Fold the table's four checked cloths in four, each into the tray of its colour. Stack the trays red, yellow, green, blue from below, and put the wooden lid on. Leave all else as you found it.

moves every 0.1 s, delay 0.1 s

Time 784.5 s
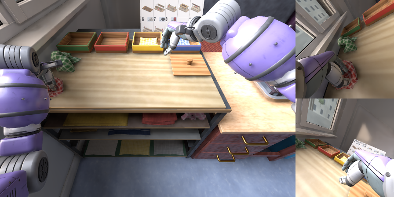C550 R518565368468592524481469593021t515529625i521565625m504564625r487565622e591552284 L400596350488599500550506414020t515471625i521435626m504436625r487435622e424589266 E500550

hold
hold
L500501500
L500503500
L500505500
L500506500
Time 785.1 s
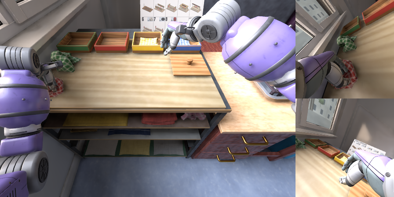C550 R518565368468592524481469593021t515529625i521565625m504564625r487565622e591552284 L400598350488599499550505414020t515471625i521435626m504436625r487435622e424589265 E500550

L500506500
L500505500
L500505500
L500506500
L500506500
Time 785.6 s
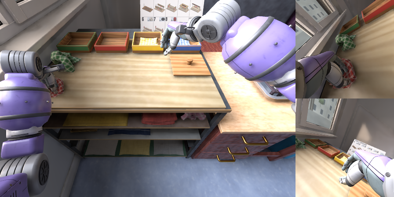C550 R518565368468592524481469593021t515529625i521565625m504564625r487565622e591552284 L400601350488599499550505414020t515471625i521435626m504436625r487435622e425590264 E500550

L500506500
L500506500
L500506500
L500505500
L500500500
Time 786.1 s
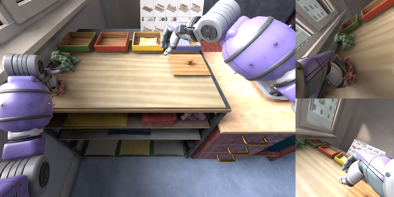C550 R518565368468592524481469593021t515529625i521565625m504564625r487565622e591552284 L400603350488599499550505414020t515471625i521435626m504436625r487435622e425591263 E500550

hold
hold
hold
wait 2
L500498500
L500496500
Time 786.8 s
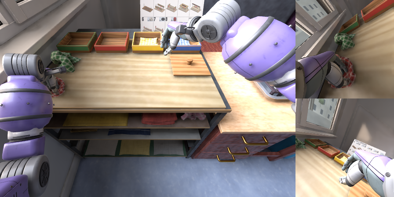C550 R518565368468592524481469593021t515529625i521565625m504564625r487565622e591552284 L400602350488599499550505414020t515471625i521435626m504436625r487435622e425591263 E500550

L500495500
L500494500501500500500
hold
L501498499
L502499497
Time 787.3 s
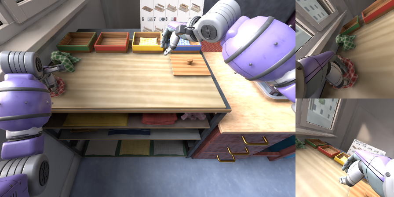C550 R518565368468592524481469593021t515529625i521565625m504564625r487565622e591552284 L400600350488599500550506414020t515471625i521435626m504436625r487435622e425590264 E500550

L504500495
L504500494
L503500495
hold
L501500500
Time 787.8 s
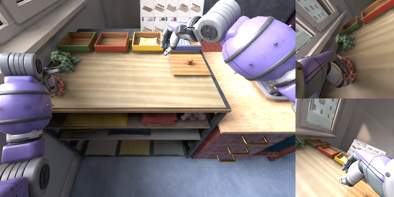C550 R518565368468592524481469593021t515529625i521565625m504564625r487565622e591552284 L402600347488599500550506414020t515471625i521435626m504436625r487435622e425591262 E500550

hold
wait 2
L500502500
L500505500
L500506500
L499506500499500501500
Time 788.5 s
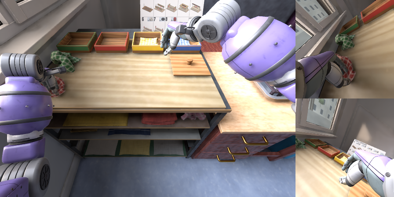C550 R518565368468592524481469593021t515529625i521565625m504564625r487565622e591552284 L402601347488599500550506414020t515471625i521435626m504436625r487435622e426592262 E500550

L500506500
L500505500
L500503500
L500500500
hold
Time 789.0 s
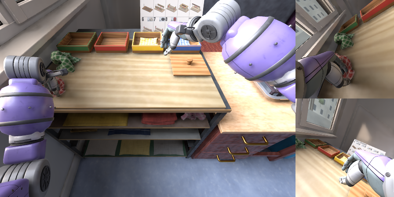C550 R518565368468592524481469593021t515529625i521565625m504564625r487565622e591552284 L402603347488599499550505414020t515471625i521435626m504436625r487435622e426592262 E500550

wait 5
L499502500
hold
L499503500
hold
hold
Lt500494500i500506500m500505500r500506500
hold
Li500507500m500506500r500506500
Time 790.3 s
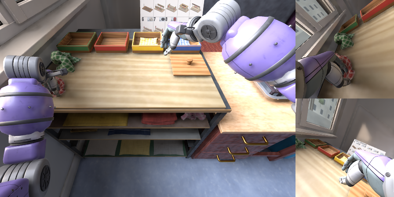C550 R518565368468592524481469593021t515529625i521565625m504564625r487565622e591552284 L401603347488599499550505414017t515470625i521438626m504438626r487438622e426592262 E500550

Lt500493499i500507499m500506499r500506500
Lt500493499i500507499m500506499r500506500
Li500507500m500506500r500506500
L500503499t500493499m500505500r500506499
Lt501498499i500508498m500505500r500506499
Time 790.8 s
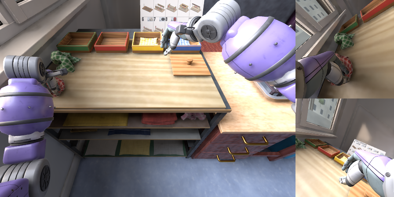C550 R518565368468592524481469593021t515529625i521565625m504564625r487565622e591552284 L401603348488599499550506414004t514465625i521445627m504446626r487447622e426592262 E500550

Li500508498m501506500r500505500
Li499505499m501506500
Lt503482495i498511496m501504498
L500503500t505468486i497518491m501507494
Lt507458477i497523487m501510492
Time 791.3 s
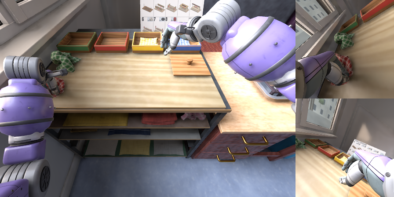C550 R518565368468592524481469593021t515529625i521565625m504564625r487565622e591552284 L401603347487599499550505414000t514460623i521453625m504452625r487453622e426592261 E500550

Li497523487
L501503500t508465479
hold
Lt508469480m503511494
L500503500
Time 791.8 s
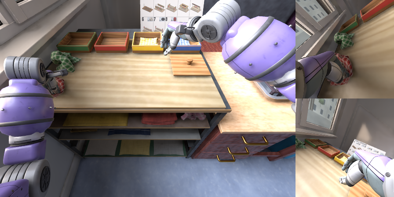C550 R518565368468592524481469593021t515529625i521565625m504564625r487565622e591552284 L401603347487599499550506414000t512452621i521454624m502451624r487453622e426592261 E500550

hold
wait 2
L501501499500500500500
L501498499501500500500
L502493499502500500500
L502489499503500500500
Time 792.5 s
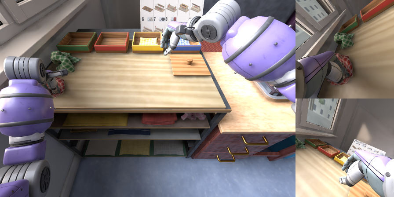C550 R518565368468592524481469593021t515529625i521565625m504564625r487565622e591552284 L402603347488599500550506414000t513452621i521454624m505450625r487453622e426592261 E500550

L503488499503501500500
L503488498503501500500
L502488498503500500500
L502488498503500500500
L502490499503500500500i497519488r500496500
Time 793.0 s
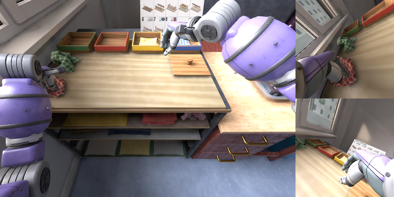C550 R518565368468592524481469593021t515529625i521565625m504564625r487565622e591552284 L403597346487599505550511414000t513452621i521454624m505450625r487453622e426593261 E500550

L502493500
L501497500501500500500
Li497519489
Lt505476485i499514492m500509495
Lt503484490i499509496m499506497
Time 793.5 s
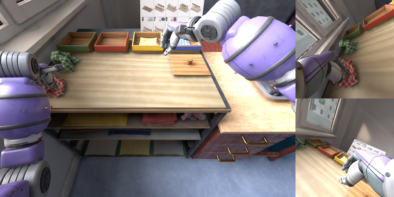C550 R518565368468592524481469593021t515529625i521565625m504564625r487565622e591552284 L404594346487599508550513414000t513451621i521454624m505450625r487449622e426593261 E500550

L499500500t503488493i501507497m499505498
L498499501499501500500t502497496i502500500m499499499r500496500
L496498502499503500500t499513501i500487503m500489502r500489500
L495497502498505499500t498524503i500477505m499484502r501490499
L494498502497506499500t499524504i501483503r500488500
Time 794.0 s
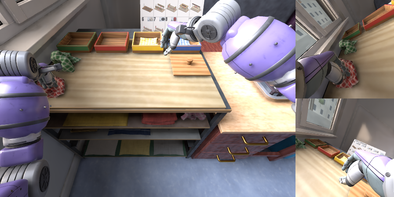C550 R518565368468592524481469593021t515529625i521565625m504564625r487565622e591552284 L403594347488599508549513414000t514450619i524454624m503449625r487447622e425592261 E500550

L496499502498504499500i501487501m501491500r500492500
L498501501498503499500t501506501i499495499
L500503500t501501501i498497499
L500505500t501500501
L500507500t501499501i498500499
